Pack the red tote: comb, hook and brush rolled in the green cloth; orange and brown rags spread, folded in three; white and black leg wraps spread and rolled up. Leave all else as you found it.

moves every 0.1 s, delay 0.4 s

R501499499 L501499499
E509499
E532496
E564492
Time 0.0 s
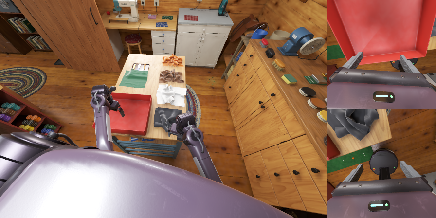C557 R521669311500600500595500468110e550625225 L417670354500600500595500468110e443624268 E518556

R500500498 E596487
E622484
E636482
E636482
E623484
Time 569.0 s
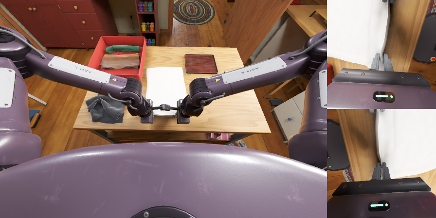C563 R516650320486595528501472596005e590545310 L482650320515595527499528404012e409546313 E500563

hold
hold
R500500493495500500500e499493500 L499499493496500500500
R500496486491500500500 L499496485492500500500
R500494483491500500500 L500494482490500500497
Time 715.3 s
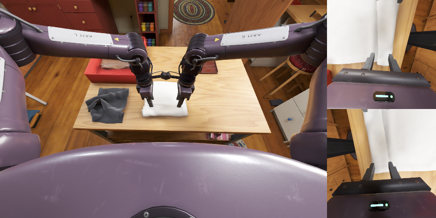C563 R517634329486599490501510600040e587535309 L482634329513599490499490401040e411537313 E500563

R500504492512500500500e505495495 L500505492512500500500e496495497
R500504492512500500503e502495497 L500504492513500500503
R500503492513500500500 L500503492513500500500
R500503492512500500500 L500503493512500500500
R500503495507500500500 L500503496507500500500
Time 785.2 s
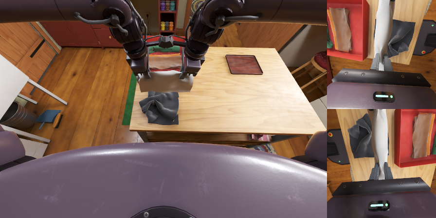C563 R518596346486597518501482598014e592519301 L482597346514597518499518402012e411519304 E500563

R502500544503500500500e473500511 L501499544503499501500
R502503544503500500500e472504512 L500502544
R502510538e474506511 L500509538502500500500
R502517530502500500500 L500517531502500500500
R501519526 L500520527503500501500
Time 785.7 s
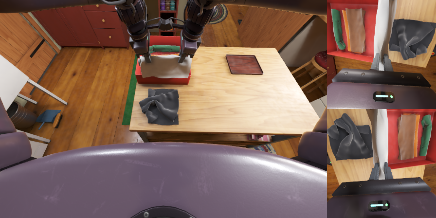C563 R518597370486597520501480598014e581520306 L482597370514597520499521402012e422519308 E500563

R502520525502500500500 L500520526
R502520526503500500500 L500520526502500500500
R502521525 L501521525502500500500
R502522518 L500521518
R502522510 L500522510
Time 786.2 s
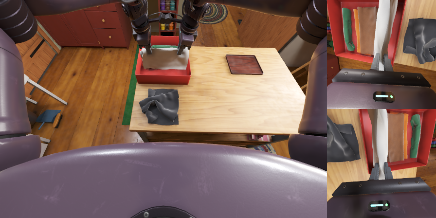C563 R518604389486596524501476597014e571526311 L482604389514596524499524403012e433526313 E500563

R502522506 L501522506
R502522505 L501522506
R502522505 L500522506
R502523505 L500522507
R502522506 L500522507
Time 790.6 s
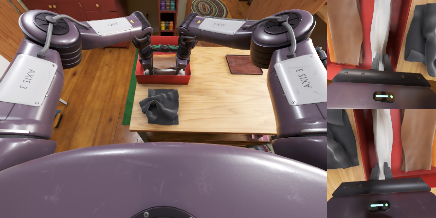C563 R518636384486599509501491600014e564543316 L482636384514599509499509400011e439543317 E500563

R502504498499500500500 L500504499499500500500
R501506502498500500500 L500506503498500500500
R501508503497500500500 L501508504497500501500
R501508504497500500500 L500508504497500501500
R502507505 L501506505497500500500
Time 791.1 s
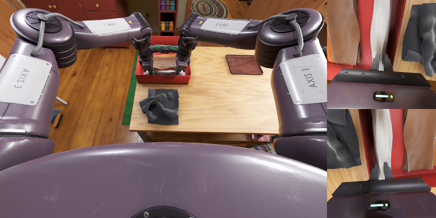C563 R518636382486599509501491600014e566543315 L482636382514599509499509400011e436543317 E500563

R502505506498500499500 L501505506
R502504506 L500505507499500501500
R501505506498500500500 L500505507498500501500
R501506506 L500506507
R502505506499500500500 L501505507499500500500
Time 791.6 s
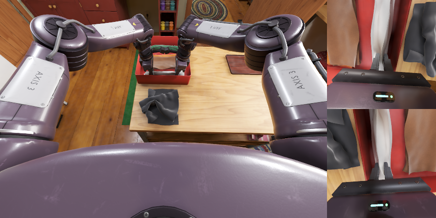C563 R518639384486599504501496600014e560546316 L482639384514599504499504400011e443546317 E500563

R501503504499500500500 L501503505499500500500
R501502502
hold
hold
L500502503500500500509
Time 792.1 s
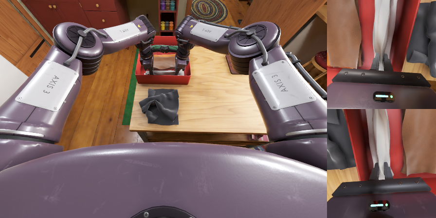C563 R518641386486599502501498600014e553549316 L482641386514599502499502400011e450550317 E500563

R501502502500500500510 L500502504500500500510
R501501503500500500507
R502501502500500500518 L501502503499500501521
R502502502 L501501503
L501501503
R500501501
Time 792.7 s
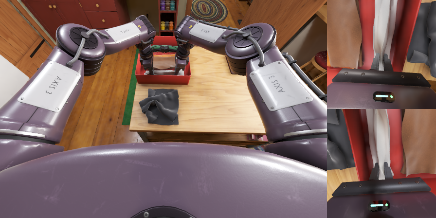C563 R518641387486599502501498600014e552550316 L482641387514599502499502400011e450550317 E500563

hold
hold
hold
hold
R501501501 L502501502
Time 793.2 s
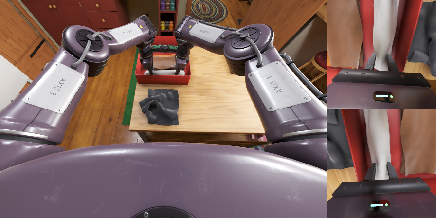C563 R518641387486599502501498600032e552550316 L482641387514599501499501400032e452551317 E500563

R501497501 L501497503501500500500
R501493501501500500503 L501493503502500500503
R501491501 L501491502
R501491501501500500504 L501491501501500500500
R501491501502500500500 L502491502501500500500
R501490500502500500507 L501490502502500500504
R501482498503500500500 L501482499503500500500
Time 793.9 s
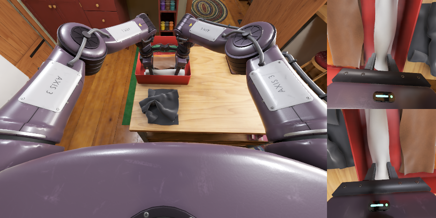C563 R519638387486599503501497600032e554548316 L482638387514599503499503400032e450548317 E500563

R501473496504500500503 L501472497505500500500
R501468494505500500500 L501468495505500500500
R501470494505500500500 L501471495505500500500
R501483497503500500500 L502483498
L502496500500500500503
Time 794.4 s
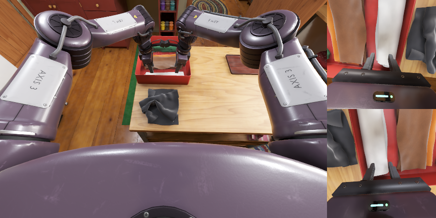C563 R518630386486599508501492600042e562540315 L482629387514599508499508400039e441540316 E500563

R501503502 L501503502
hold
hold
hold
hold
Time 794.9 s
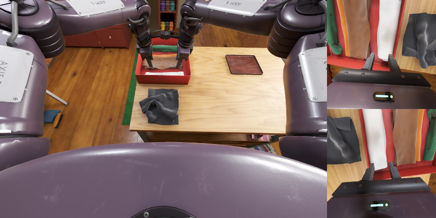C563 R518619385487598514501486599042e568534314 L482619385514598514499514401039e435534315 E500563

hold
hold
hold
hold
L502501502
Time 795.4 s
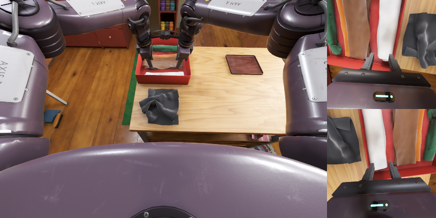C563 R518619385487598514501486599042e568534314 L482619385514598514499514401042e435534315 E500563

R502502501
hold
hold
hold
R504499485 L502499486500507502500e485488495
R508497470499500501497 L503497471500514504500e477483492
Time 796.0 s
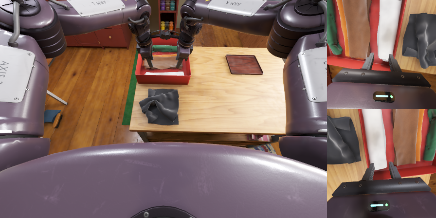C563 R519619385487598514501486599042e568534314 L482619385514598514499514401042e435534315 E500563

R510494465498500501500e527488490 L505494464500516505500
R510495465 L505494465500517505503
R509496466498500500500 L503496467500517505500
R509497467497500500500 L503497467499516505500
R509496467 L503496467499516505500
R509498466498500500500 L504496467499516504500
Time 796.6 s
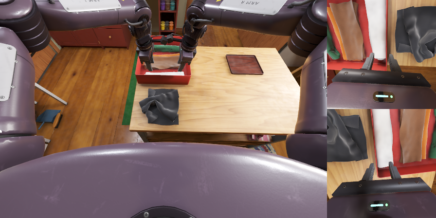C563 R521617372486598513501487599039e582530309 L483617372511599512479514403042e428527313 E500563

R508503468498500499500e512496492 L504499468498516504500
R506509472e506497495 L504503470498516503500
R505512474498500499500 L504507472498516502500
R504512474498500499500 L504507473498516503500e493494495
R505512473499500499500 L504508473498516503500e495494496
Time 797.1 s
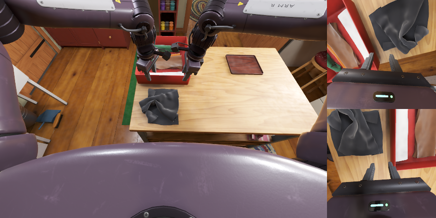C563 R526615351487599510501491600039e594529303 L484614352505600508446509416045e424522310 E500563

R506512472499500499500 L504510472497516503500e495496497
R505512472499500499500 L504512473497516503500
R505512473499500498500 L504514474498516502500
R505512474 L503516476498516502500
R505512474499500499500 L503519477498516503500
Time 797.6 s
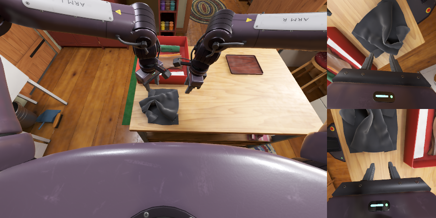C563 R528620337488599508501492600039e600530299 L486617337502600504425504434045e424519308 E500563

R505512473499500499500 L504521480498516503500
R505512473499500499500 L503523483498516503500
R505512473499500499500e498500502 L502526486498516503500
R505511475499500499500 L502526489498515502500
R503507486 L502517495499509501500
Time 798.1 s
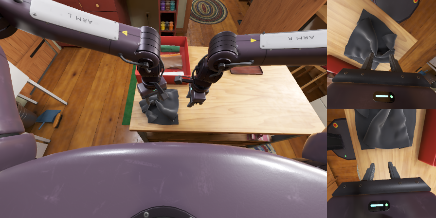C563 R530626322491599507501493600039e604534297 L487625323498600501408498461045e428521311 E500563

R502503496
hold
hold
hold
hold
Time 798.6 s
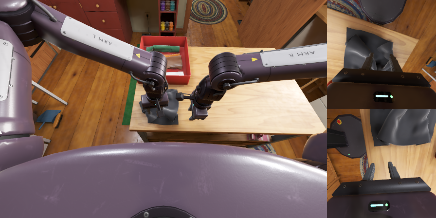C563 R531631310493600506501494600039e605535296 L487636317494600499402494484045e433526313 E500563

hold
R501501502
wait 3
L501509501
L500519500
L499523500
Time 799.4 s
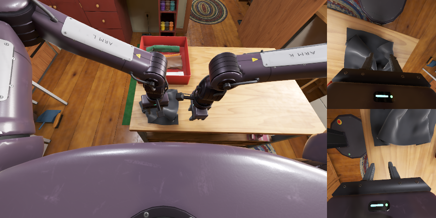C563 R531630310493600506501494600039e605535296 L487636317494600499402494483045e432526313 E500563

L499521501e499508502
L500515501
L501510500
L501508500
L501508501
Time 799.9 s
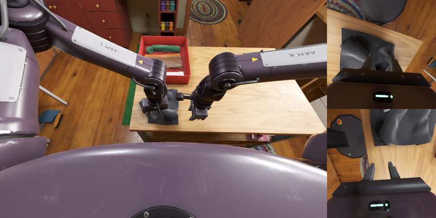C563 R531630310493600506501494600039e605535296 L487644316494600499402494483045e434530315 E500563

L501508502
L501508502
L501505501
L501503500500500500494
L500502501
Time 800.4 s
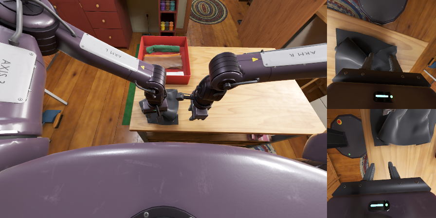C563 R531630310493600506501494600039e605535296 L487649316494600499402494483045e435533316 E500563

L499502501
L498502501500500500504
L499502501500500500504
L499501500500500500504
L499501500500500500504
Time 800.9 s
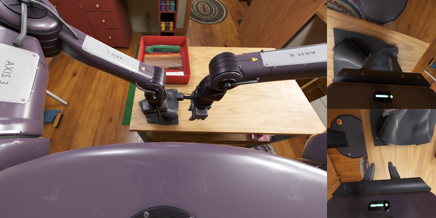C563 R531630310493600506501494600039e605535296 L486650316494600499402494483039e435534316 E500563

L499502501499500500504
L499502501499500500504
L498502501500500500504
L498502501500500500504
L499502501500500500504
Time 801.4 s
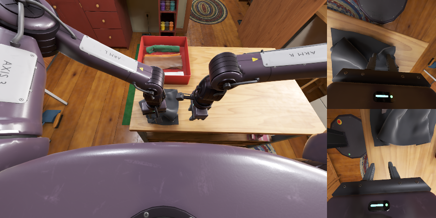C563 R531630310493600506501494600039e605535296 L485650316494600499402494483026e434534316 E500563

L499502501500500500504
L499502500500500501504
L499502500500500501504
L499502501500500500504
L498502501500500500504
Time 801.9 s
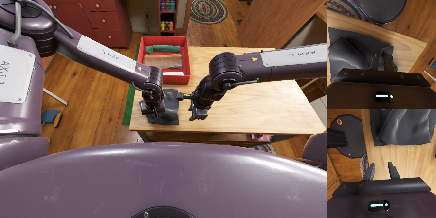C563 R531630310493600506501494600039e605535296 L484650316494600499402494483010e433534315 E500563

hold
L500502501500500500504
hold
hold
hold
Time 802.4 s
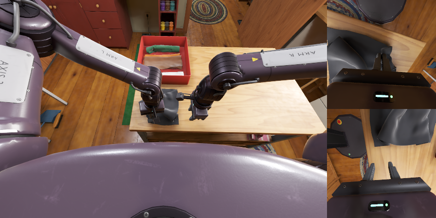C563 R531630310493600506501494600039e605535296 L483650316494600499402494483004e432533315 E500563

L501501501
L500498501
L498494500
L498492500
L498491501
L499491501
L499492501
L500496501
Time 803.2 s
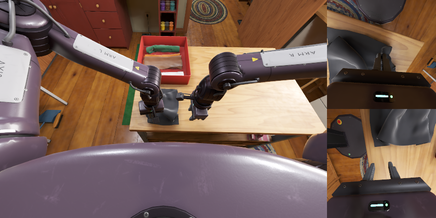C563 R531630310493600506501494600039e605535296 L482648315494600499402494483004e431532315 E500563

hold
L501501501
hold
R501502501 L500501501500499500500
R499503501 L499499499500494499500
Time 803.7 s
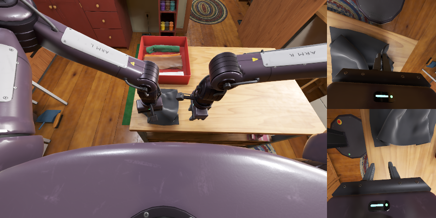C563 R531630310493600506501494600039e605535296 L481643315494600499402494483004e429529314 E500563

R497505500500500499500 L498496497500488497500
R496505500 L497495496501484496500e477497493
R496505501 L497496496501484496500
R497505501 L497496496501484497500
R498505501500500500497 L498495497501484497500
R498505501 L498495497501484497500
